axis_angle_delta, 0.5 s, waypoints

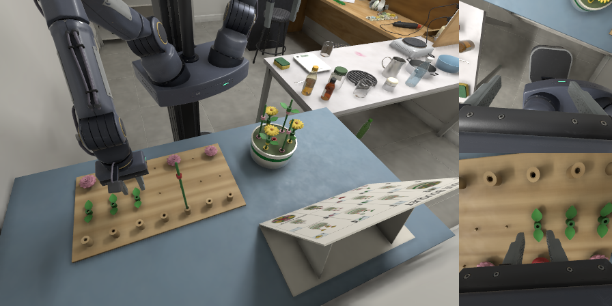R 456 -456 72, 0 1 -100, -25 -97 -1, 35. L 297 191 351, 0 0 -100, 0 -100 0, 110. Camera 863 -456 632, -49 41 -76, 59 81 6

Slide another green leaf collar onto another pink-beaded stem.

right position: -0.1 -0.5 -0.2; rotation: -0.70 -0.36 -0.61 0.8
left position: 0.0 0.1 0.0
